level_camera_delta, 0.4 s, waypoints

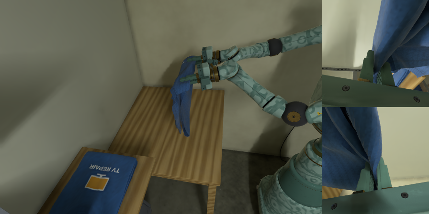R 89 507 942, -95 18 26, -17 -98 5, 8. L 38 500 754, -99 17 4, 16 99 -4, 8. Base. Camera 1042, -8 64 76, 99 12 0

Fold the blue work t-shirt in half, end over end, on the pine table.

R500500500500500500499 L500500500500500500498 B500500500
